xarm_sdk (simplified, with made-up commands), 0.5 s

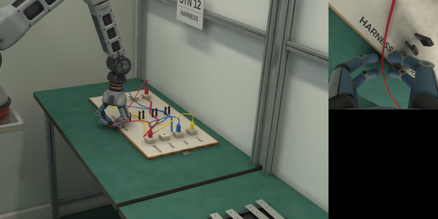R 719 18 11, -12 -1 -99, 72 -69 -8, 17, tips 18 -17 131, 18 16 129, -18 17 130, -18 -17 131. Base. Camera 54 -1577 817, 45 80 -39, 88 -48 4
arm.set_servo_cartesian([718.6, 17.7, 11.1, -175.3, 5.2, 46.9])
arm.set_gripper_position(116)
arm.move_thumb(18.5, -16.8, 130.7)
arm.move_index(18.4, 16.4, 129.2)
arm.move_middle(-18.4, 16.9, 130.4)
arm.move_ring(-18.4, -16.9, 130.7)
base.move(0.0, 0.0, 0.0)

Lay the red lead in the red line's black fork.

arm.set_servo_cartesian([717.9, 18.3, 9.3, -175.2, 5.3, 46.9])
arm.set_gripper_position(56)
arm.move_thumb(18.5, -10.9, 130.7)
arm.move_index(18.4, 13.3, 131.0)
arm.move_middle(-18.4, 10.8, 130.4)
arm.move_ring(-18.4, -10.4, 130.8)
